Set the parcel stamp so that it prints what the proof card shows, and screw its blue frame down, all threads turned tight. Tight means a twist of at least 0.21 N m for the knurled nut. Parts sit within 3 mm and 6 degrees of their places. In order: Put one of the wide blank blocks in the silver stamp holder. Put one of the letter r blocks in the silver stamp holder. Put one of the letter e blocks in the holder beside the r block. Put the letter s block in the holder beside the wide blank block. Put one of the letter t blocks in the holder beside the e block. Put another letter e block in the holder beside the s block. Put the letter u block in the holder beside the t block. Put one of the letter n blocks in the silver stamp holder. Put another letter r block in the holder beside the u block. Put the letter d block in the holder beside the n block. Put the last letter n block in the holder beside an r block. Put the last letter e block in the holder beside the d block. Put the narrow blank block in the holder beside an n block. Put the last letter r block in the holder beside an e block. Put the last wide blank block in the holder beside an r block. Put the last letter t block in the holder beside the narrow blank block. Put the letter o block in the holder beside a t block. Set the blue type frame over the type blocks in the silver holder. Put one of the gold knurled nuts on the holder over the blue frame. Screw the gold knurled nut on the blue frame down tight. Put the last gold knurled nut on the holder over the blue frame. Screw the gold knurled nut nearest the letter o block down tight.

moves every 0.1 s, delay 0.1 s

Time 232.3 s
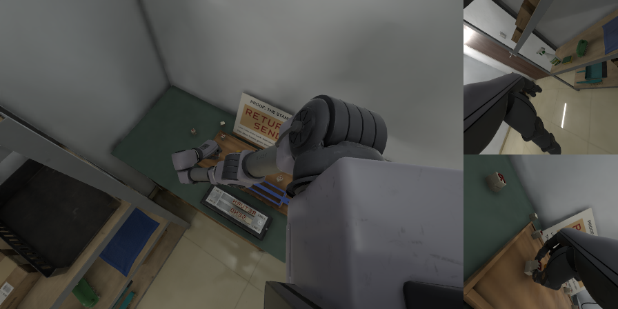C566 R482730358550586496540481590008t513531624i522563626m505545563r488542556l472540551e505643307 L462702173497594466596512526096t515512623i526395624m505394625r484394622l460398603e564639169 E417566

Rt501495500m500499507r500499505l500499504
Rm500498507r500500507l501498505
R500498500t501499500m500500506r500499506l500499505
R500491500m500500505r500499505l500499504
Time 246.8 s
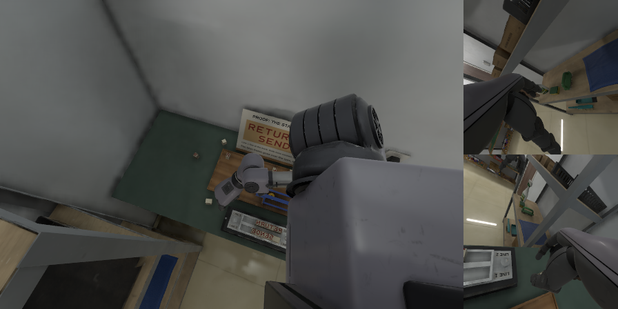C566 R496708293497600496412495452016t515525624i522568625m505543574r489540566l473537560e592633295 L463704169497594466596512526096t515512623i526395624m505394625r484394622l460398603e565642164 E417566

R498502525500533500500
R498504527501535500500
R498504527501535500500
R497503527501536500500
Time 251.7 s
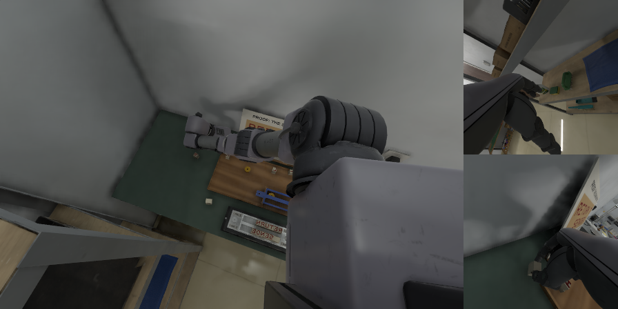C566 R490728373504600502598495518005t514532624i522560625m505543571r489540562l473537556e519644321 L463704169497594466596512526096t515512623i526395624m505394625r484394622l460398603e565642164 E417566

R482465482500478500500m500500497r500500497l500500498
R476474476500470500500i499487495m500500497r500500497l500500498
R472482473500466500500
R471486472500465499500m500500497r500501497l500501498
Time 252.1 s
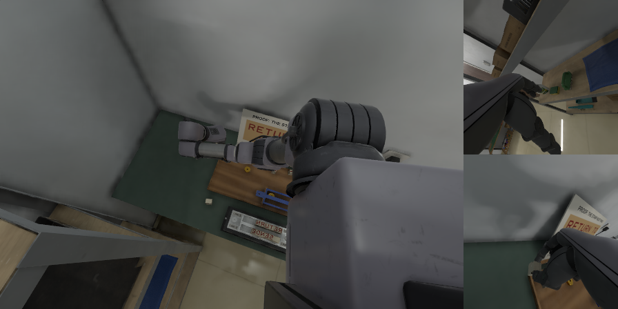C566 R482716365503600504586496550005t514532624i522559625m505543567r489540559l473537554e528647316 L463704169497594466596512526096t515512623i526395624m505394625r484394622l460398603e565642164 E417566

R471488473500465500500
R471488472500465500500t504514496m500500497l500501498
R473489473500465500500m500501498r500501499l500501499
R473489473500465500500
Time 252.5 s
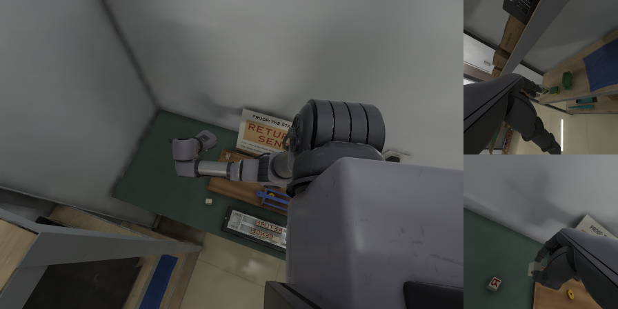C566 R469711353502600504551495586005t513532624i522559625m505543564r488541557l473538552e532651303 L463704169497594466596512526096t515512623i526395624m505394625r484394622l460398603e565642165 E417566

R476489472500465501500
R480490473500465501500t504514496m500501499r500501499l500501499
R485491473500465500500
R488492472500465501500
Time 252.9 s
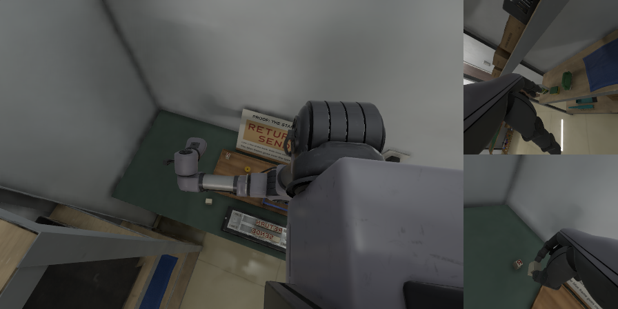C566 R460706341499600505500495600006t514532624i522559625m505545563r488543556l472539551e538653293 L463704169497594466596512526096t515512623i526395624m505394625r484394622l460398603e565642165 E417566

R493494472500466501500
R498496472499466500500
R504497471499465500500
R509498470499465501500
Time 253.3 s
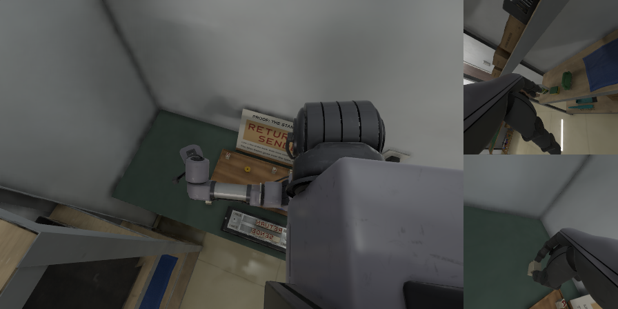C566 R457703329498600504451496587006t514532624i522559625m505545563r488543555l472540551e548652285 L463704169497594466596512526096t515512623i526395624m505394625r484394622l460398603e565642165 E417566

R517500469499465501500
R523502469499465501500
R531504468499465500500
R539506467499465500500
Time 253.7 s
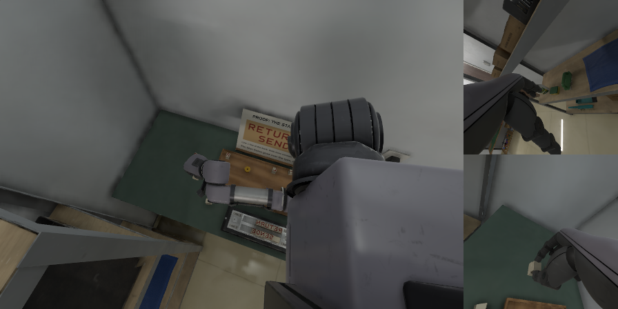C566 R467704314496600502411496545006t514532624i522559625m505545563r488543555l472540551e568647280 L463704169497594466596512526096t515512623i526395624m505394625r484394622l460398603e565642164 E417566

R543508467499466500500
R546508467498465500500
R547508467498465500500
R549508467498465500500
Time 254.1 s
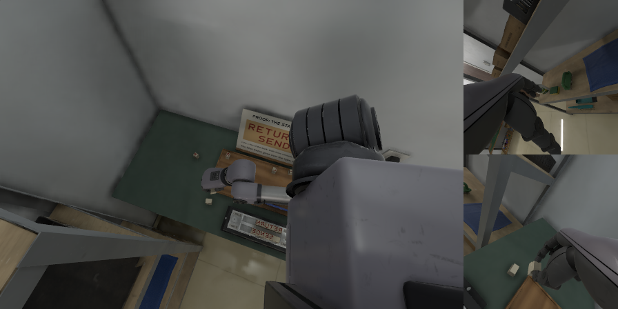C566 R483706302496600500400496501006t514532624i522559625m505545563r488543555l472540551e582640281 L463704169497594466596512526096t515512623i526395624m505394625r484394622l460398603e565642165 E417566

R548509466498465500500
R547509467498465499500t505514496l500501500
R548509466499464499500
R548508466499465499500
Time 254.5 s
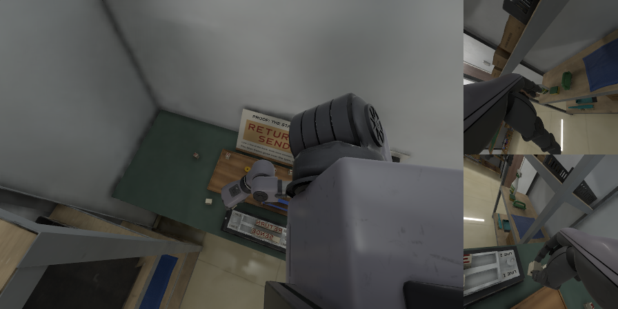C566 R506710286496600498416496446006t515532624i522559625m505545563r488543555l472540551e597628285 L463704169497594466596512526096t515512623i526395624m505394625r484394622l460398603e565642164 E417566

R543508470498469499500
R534508476498475499500
R521510485498484499500
R510511492
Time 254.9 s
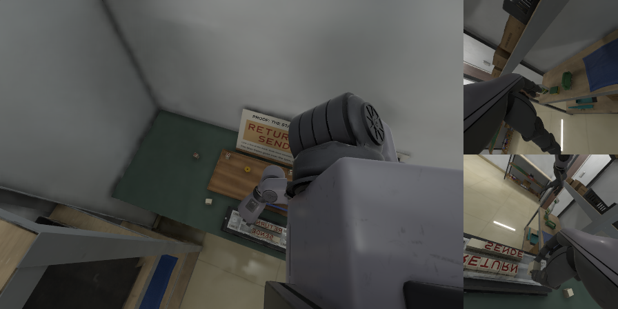C566 R520713277497600497439496421006t515531624i522559625m505545563r488543555l472541551e601625283 L463704169497594466596512526096t515512623i526395624m505394625r484394622l460398603e565642164 E417566

R502508498499498499500
hold
hold
hold
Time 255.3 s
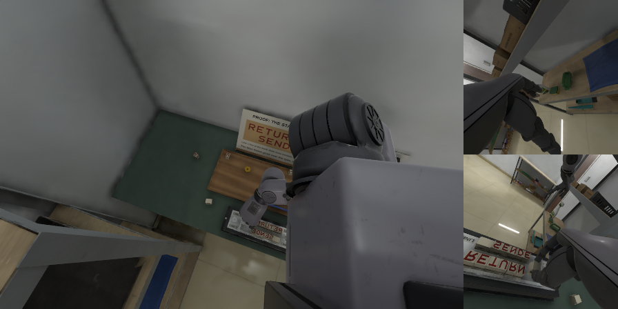C566 R521715276499600496442496419006t515531624i522559625m505545563r488543555l472541551e600626283 L463704169497594466596512526096t515512623i526395624m505394625r484394622l460398603e565642164 E417566

hold
R500500501501496500500
R500501501502492500500
R500506500502494500500
R501511499501497500500t502515496
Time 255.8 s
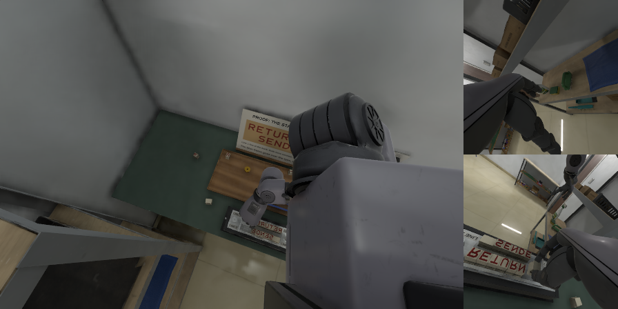C566 R521716276499600497447497415006t515531624i522559625m505545563r488543555l472541551e599627283 L463704169497594466596512526096t515512623i526395624m505394625r484394622l460398603e565642164 E417566

R501513500
R501513501
R501511500
R501509499
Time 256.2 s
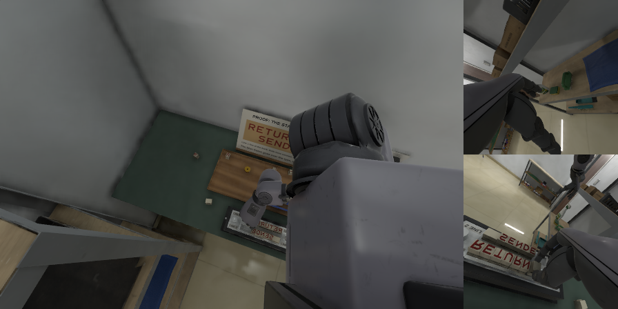C566 R522721276499600498449497414006t514532624i522559625m505545563r488543555l472541551e597629283 L463704169497594466596512526096t515512623i526395624m505394625r484394622l460398603e565642164 E417566

R502507500
R503506500
hold
hold
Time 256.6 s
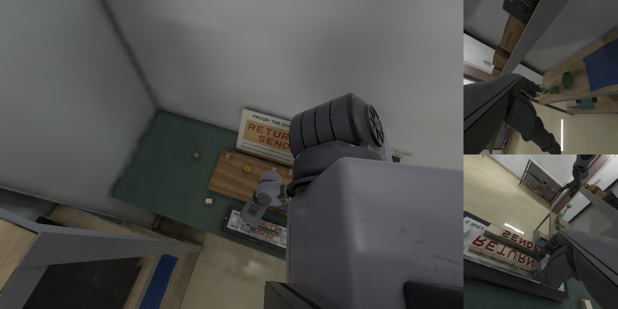C566 R522724276499600498449497414005t514533624i522560625m505545563r488543555l472541551e596630283 L463704169497594466596512526096t515512623i526395624m505394625r484394622l460398603e565642165 E417566

R501500501
hold
Rt502507498i500493498
R501499502t500499500i500499500
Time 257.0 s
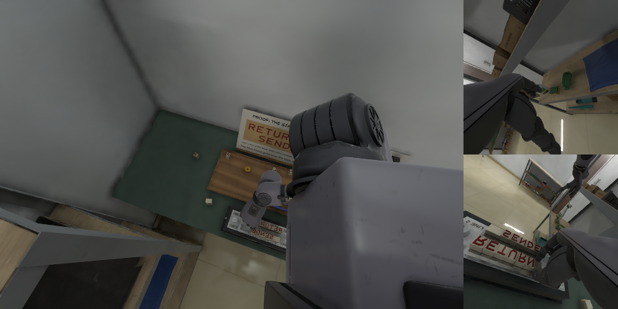C566 R522724276499600498449497414005t515533624i522560625m505545563r488543555l472541551e596630283 L463704169497594466596512526096t515512623i526395624m505394625r484394622l460398603e565642165 E417566

Ri500501500
Rt500499500
Rt500499500i500500499
Ri500500499
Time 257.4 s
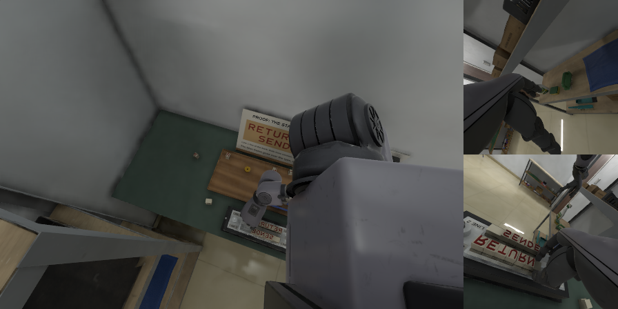C566 R522724276499600498449497414008t515531624i522563626m505545563r488543555l472541551e596629284 L463704169497594466596512526096t515512623i526395624m505394625r484394622l460398603e565642165 E417566

Rt500497500i500502500
Ri500502500
Ri500502500
hold
